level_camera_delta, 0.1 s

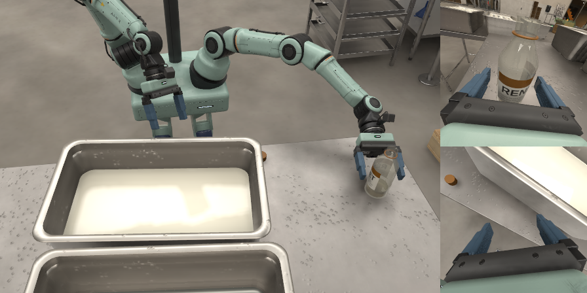R -149 775 897, 24 82 -52, -70 -22 -67, 93. L 445 843 748, -2 24 -97, -100 0 2, 94. Camera 912, 0 70 71, 100 0 0

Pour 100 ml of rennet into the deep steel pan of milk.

R500500500 L501492529500500500500
